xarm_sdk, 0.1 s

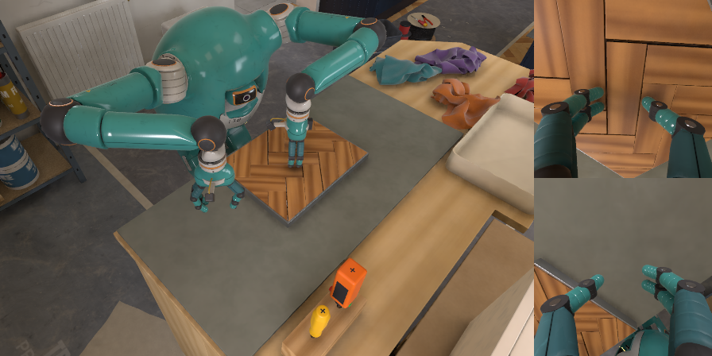R 421 -341 93, 0 0 -100, -70 -71 0, 52, tips 0 -35 146, 12 34 147, -12 34 147. L 410 -49 53, -1 0 -100, -71 70 1, 52, tips 0 35 146, 12 -34 147, -12 -34 147. Base. Camera 898 -661 841, -46 47 -76, 71 71 1
right.set_servo_cartesian([420.8, -340.9, 93.2, -179.9, 0.1, -44.4])
right.set_gripper_position(353)
right.move_thumb(0.0, -35.4, 145.5)
right.move_index(11.5, 34.1, 146.7)
right.move_middle(-11.5, 34.0, 146.7)
left.set_servo_cartesian([410.4, -49.2, 53.5, 179.6, -0.1, -134.6])
left.set_gripper_position(353)
left.move_thumb(0.0, 35.3, 145.7)
left.move_index(11.5, -34.2, 146.7)
left.move_middle(-11.5, -34.2, 146.7)
base.move(0.0, 0.0, 0.0)

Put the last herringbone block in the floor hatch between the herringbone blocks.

right.move_index(11.5, 34.6, 146.7)
right.move_middle(-11.5, 34.5, 146.7)
left.set_servo_cartesian([410.4, -49.3, 66.5, 179.6, -0.1, -134.6])
left.set_gripper_position(356)
left.move_thumb(0.0, 35.3, 145.8)
left.move_index(11.5, -34.9, 146.8)
left.move_middle(-11.5, -34.9, 146.8)
base.move(-0.1, -0.1, 0.0)
